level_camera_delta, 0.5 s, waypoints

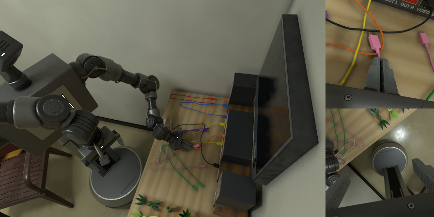R -278 617 258, 0 100 0, -66 0 -75, 110. L 18 1059 475, 74 65 -18, -23 0 -97, 3. Base. Camera 1084, -11 80 59, 99 13 0

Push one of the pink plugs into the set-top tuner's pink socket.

R499500501 L466499514500522500497 B500500500
